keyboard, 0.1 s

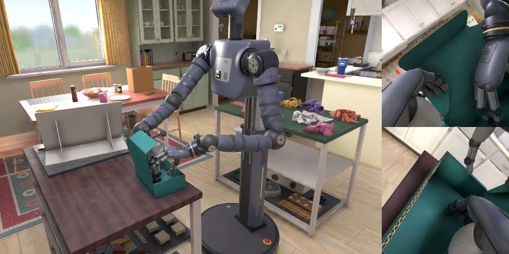R -182 633 1087, -4 100 -5, 48 -3 -88, 95, tips 13 -9 124, 21 101 125, 4 100 125, -13 101 122, -27 98 106. L -135 538 992, -57 81 -10, 80 58 14, 66, tips 15 -6 124, 22 -88 125, 4 -86 125, -12 -88 121, -27 -90 109. Base. Camera 1468, -1 34 94, 100 2 0

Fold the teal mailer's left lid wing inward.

R> x3 L> d1
